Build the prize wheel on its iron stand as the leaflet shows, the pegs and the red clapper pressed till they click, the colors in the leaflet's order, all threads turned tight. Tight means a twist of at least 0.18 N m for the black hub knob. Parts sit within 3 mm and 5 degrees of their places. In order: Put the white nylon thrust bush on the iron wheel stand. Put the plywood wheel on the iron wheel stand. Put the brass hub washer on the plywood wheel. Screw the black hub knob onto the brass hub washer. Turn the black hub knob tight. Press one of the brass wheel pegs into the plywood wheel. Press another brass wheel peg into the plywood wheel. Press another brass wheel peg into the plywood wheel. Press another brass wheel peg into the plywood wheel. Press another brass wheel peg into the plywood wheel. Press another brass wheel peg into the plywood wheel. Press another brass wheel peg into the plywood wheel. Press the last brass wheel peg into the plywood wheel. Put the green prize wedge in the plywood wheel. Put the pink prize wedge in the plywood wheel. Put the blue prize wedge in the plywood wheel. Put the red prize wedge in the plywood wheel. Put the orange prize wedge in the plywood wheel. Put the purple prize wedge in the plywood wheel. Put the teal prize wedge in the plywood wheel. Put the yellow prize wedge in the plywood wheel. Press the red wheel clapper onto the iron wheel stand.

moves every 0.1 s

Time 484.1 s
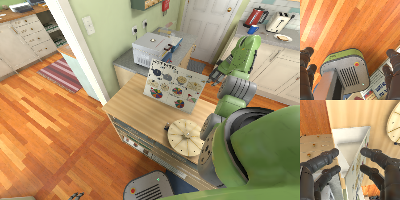C552 R603631389471596501451486414038t518473647i518527646m482527647r482473647e586583320 L395736225500600500496500600126t518574647i518426647m482426647r482574647e472648225 E480552

R535512468497508490500e495516484
R529518464497513485500e485527478
R521520465497515483500e478532478 Le489503498
R514517472497514484500
R508511484498510489500
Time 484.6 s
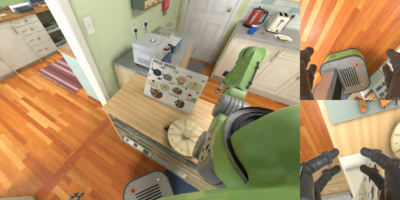C552 R617639372497600501431499428038t518473647i518527646m482527647r482473647e583596308 L395735226500600500496500600126t518574647i518426647m482426647r482574647e472648225 E480552

R505507493
R503503499499501499500
hold
hold
hold
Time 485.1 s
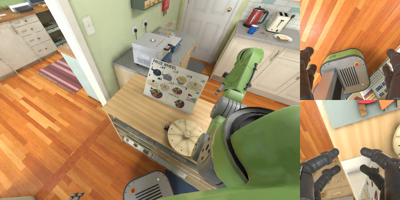C552 R617640371500600500429500429038t518473647i518527646m482527647r482473647e581597307 L395735225500600500496500600126t518574647i518426647m482426647r482574647e471648225 E480552

B499499499
B494494496
R502502499500500500500 B485485489
B475474481
B465465473
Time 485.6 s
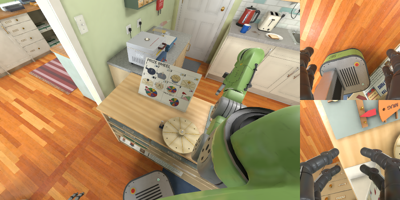C552 R619639371501600500429500429038t518473647i518527646m482527647r482473647e585597305 L398736225501600500496500600126t518574647i518426647m482426647r482574647e476647224 E480552

B459460469
B454456465
B457458468
B463463472
R500508512 B472471478
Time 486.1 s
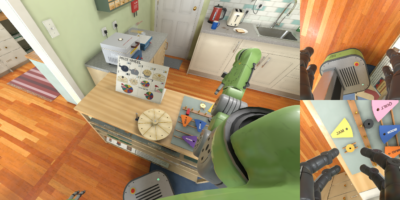C551 R619641377499600501429500429038t518473647i518527646m482527647r482473647e583598317 L397735232499600501496499600126t518574647i518426647m482426647r482574647e473648231 E480552

R496502506 B481480485
R495499502 B491492493
hold
hold
hold
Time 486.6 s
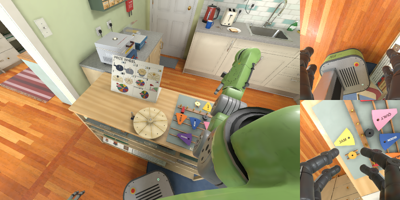C551 R620639377500600501429501429038t518473647i518527646m482527647r482473647e586598316 L398736231500600501496499600126t518574647i518426647m482426647r482574647e476648230 E480552

R508506505
hold
R507504502
hold
hold
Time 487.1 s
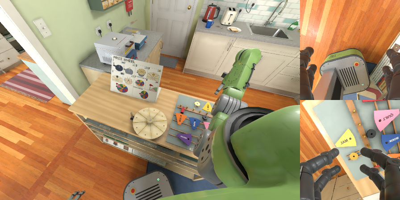C551 R620641377500600500429500429038t518473647i518527646m482527647r482473647e585598316 L397736231500600500496500600126t518574647i518426647m482426647r482574647e475648230 E480552

hold
hold
Rt500498501i500502501m500502501r500498501 L502499500
Rt500488503i500512503m500512503r500488503
Rt500475504i500529504m500529504r500471504
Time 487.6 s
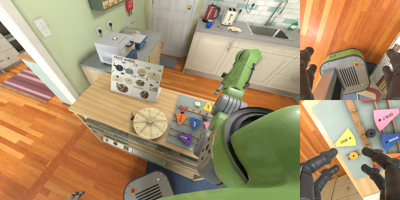C552 R620641377500600500429500429043t518470648i518530648m482530648r482470648e586598316 L398736230500600500496500600126t518574647i518426647m482426647r482574647e476648230 E480552

Rt500462500i500540500m500540500r500460500
Rt500465497i500536497m500536497r500464497
hold
Rt500488497m500510497
hold
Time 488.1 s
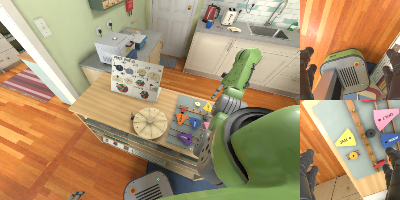C551 R620640377500600500429500429126t518426647i518573647m482573647r482427647e586598316 L398736230500600500496500600126t518574647i518426647m482426647r482574647e476648230 E480552

Rt500498499
Rt500503501i500499500m500499500r500500499
R499509504500497500500t500513501i500494500m500494500r500506500
R494518507500494500500t500513501i500488500m500488500r500511500
R488531512500490500500t500511500i500489500m500489500r500512500
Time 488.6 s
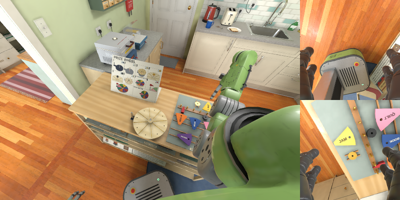C551 R618644378500600501433500425111t518437647i518565647m482565647r482435647e585600316 L398736231500600500496500600126t518574647i518426647m482426647r482574647e475648230 E480552

R484542516500486500500t500506499i500490499m500490499r500511499
R480550517500484500500t500505499i500490499m500489499r500510499
R479551518500483500500t500504500i500489500m500489500r500511500
R479550518500484500500t500505500i500488500m500488500r500512500
R480548518501485500500t500507500i500487497m500487496r500513497
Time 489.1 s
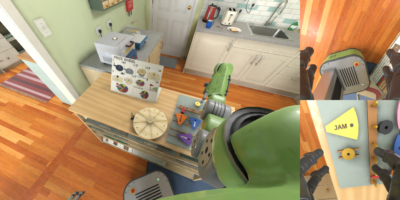C552 R606668386500600499457499410088t518445647i518549647m482549647r482451647e579610319 L398736230500600500496500600126t518574647i518426647m482426647r482574647e476648230 E480552

R484541515501488500500t500508500i500488493m500488493r500512493
R489530512501493500500t500508500i500488487m500488487r500513487
R495517508501497500500t500508498i500488487m500488487r500512487
R499509505t500509495i500489491m500489491r500511491
R502504503t500509491i500496496m500496496r500503496
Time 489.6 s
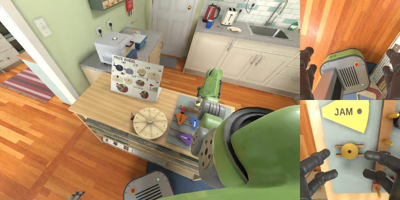C552 R602678389500600500465500406058t518457645i518531632m482530632r482470632e577614321 L398736230500600500496500600126t518574647i518426647m482426647r482574647e476648229 E480552

Rt500510488i500498499m500498499r500502499
Rt500511488i500498499m500498499r500502499
Rt500509493i500499499m500499499r500501499
Rt500501502i500495498m500495498r500505498
R503503504t500495504i500499500m500499500r500501500
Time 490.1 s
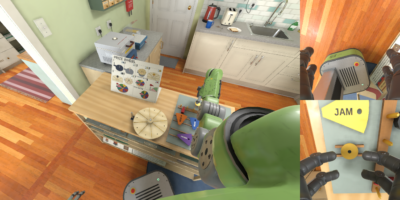C552 R602678389500600500465500406041t518470634i518526630m482526630r482474630e577614321 L398736230500600500496500600126t518574647i518426647m482426647r482574647e476648230 E480552

Rt500500498
Rt500503496
R502503503t500505496
hold
R502505503
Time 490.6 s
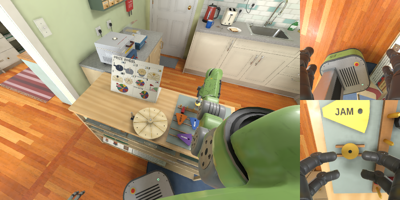C552 R602679390500600500465500406039t518472631i518527631m482527630r482473631e577614321 L398736230500600500496500600126t518574647i518426647m482426647r482574647e476648230 E480552

R503512503t500501500
R504519502
R504525502
R504526503
R504521503
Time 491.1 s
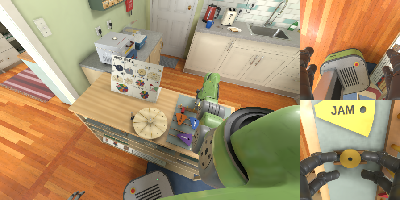C552 R602688390499600500465500406038t518473631i518527631m482527630r482473631e577616322 L398736230500600500496500600126t518574647i518426647m482426647r482574647e476648230 E480552

R503516503
R503512504
R502511504
hold
hold
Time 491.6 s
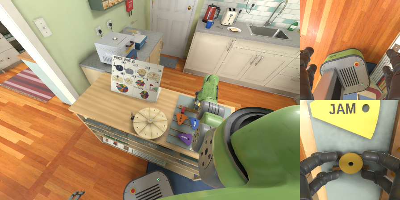C551 R602691390500600500465500406038t518473631i518527630m482527630r482473630e578616323 L398736231500600500496500600126t518574647i518426647m482426647r482574647e476648230 E480552

hold
Rt500504500i500497501m500497501r500504501
Rt500510500i500491500m500491500r500509500
Rt500512500i500488500m500488500r500512500
Rt500510500i500490500m500490500r500507500
Rt500498499i500499499m500499499r500501499
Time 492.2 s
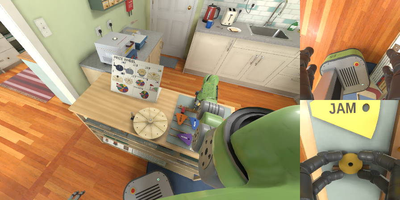C551 R602691390500600501465500406022t518481632i518520631m482520631r482481631e578616323 L398736231500600500496500600126t518574647i518426647m482426647r482574647e476648230 E480552

Rt500498498i500497498m500496497r500503497
Ri500497497
Rm500497498
hold
hold
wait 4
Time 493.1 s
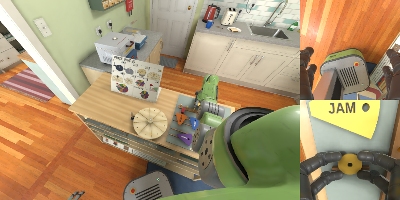C551 R602691390500600500465500406023t518480630i518519629m482519630r482480630e578617322 L398736231500600500496500600126t518574647i518426647m482426647r482574647e476648230 E480552

R503500503
R503493502
R502480502
R498469501
R486461495
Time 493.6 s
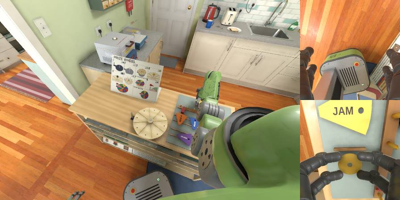C552 R601681389500600501465501406023t518479630i518519629m482519629r482480630e576616320 L398736230500600500496500600126t518574647i518426647m482426647r482574647e475648229 E480552

R474460489
R463469483
R456480480e466503469 Le483504502
R451491477
R449497477
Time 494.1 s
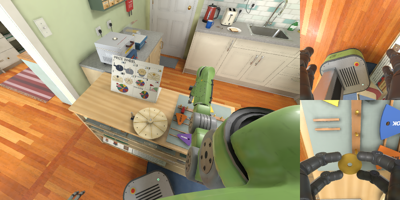C551 R579668379500600501465501406023t518479630i518519629m482519629r482480630e565618308 L398736231500600500496500600126t518574647i518426647m482426647r482574647e476648230 E480552

R449501477
R449501477
R449502476
R448502476
R449502476
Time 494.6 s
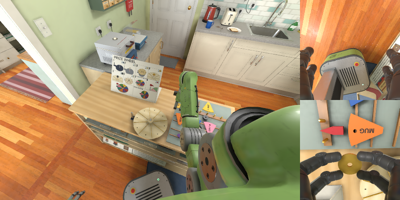C551 R555667368500600501465501406023t518479630i518519629m482519629r482480630e554623294 L398736231500600500496500600126t518574647i518426647m482426647r482574647e476648230 E480552

R449502476
R449502476
R448502476
R448502476
R449503476
